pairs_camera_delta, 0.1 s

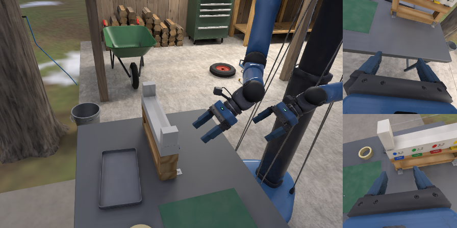R 105 62 853, -77 62 17, -28 -56 78, 70. L 360 58 960, -79 55 26, -20 -63 75, 94. Base. Camera 1578, 4 -81 -58

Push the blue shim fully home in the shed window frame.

R: position x=+13 y=-11 z=-3 rotation rx=+1.1 ry=+1.9 rz=-2.5 | L: position x=+0 y=+0 z=+0 | base forward=+0 left=+0 turn_left=+0.0
